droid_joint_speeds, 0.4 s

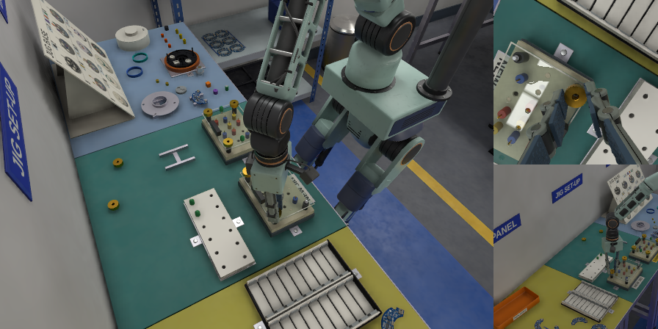R joints -4 35 21 106 -9 43 -105, 456 192 89, -8 8 -99, 73 69 0, 25. Torso joints 354. Base. Camera 725 527 756, -32 -56 -77, -87 49 0

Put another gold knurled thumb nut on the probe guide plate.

[-0.24, -0.14, -0.34, 0.18, 0.32, -0.27, 1.24, 1.00, 0.000, 0.000, 0.000, 0.000]
